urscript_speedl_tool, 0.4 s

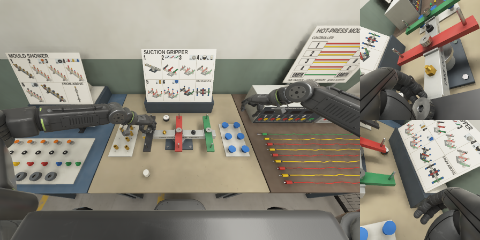R 327 429 381, 0 100 0, -64 0 76, 40, tips 13 13 105, 20 65 106, 5 65 105, -9 34 55, -18 33 50. L -165 533 345, -2 100 0, -88 -2 -48, 29, tips 14 -20 104, 21 -62 105, 5 -62 105, -8 -33 50, -18 -33 45. Base. Head 0 52. Camera 651, 0 79 61, 100 0 0

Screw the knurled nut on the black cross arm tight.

speedl(in_tool([0.000, 0.000, 0.000, 0.00, 0.00, 0.00]), a=5) # right
rq_move(129) # right
set_thumb([0.000, 0.000, 0.000]) # right
set_index([0.000, 0.000, 0.000]) # right
set_middle([0.000, 0.000, 0.000]) # right
set_ring([0.000, 0.000, 0.000]) # right
set_little([0.000, 0.000, 0.000]) # right
speedl(in_tool([-0.003, -0.001, 0.000, 0.00, 0.00, -1.80]), a=5) # left
rq_move(179) # left
set_thumb([-0.005, -0.005, 0.000]) # left
set_index([-0.002, 0.008, 0.000]) # left
set_middle([0.002, 0.008, 0.001]) # left
set_ring([0.000, 0.000, 0.017]) # left
set_little([-0.001, 0.000, 0.015]) # left
set_base([0.000, 0.000, 0.000])
set_head([0.00, 0.00])
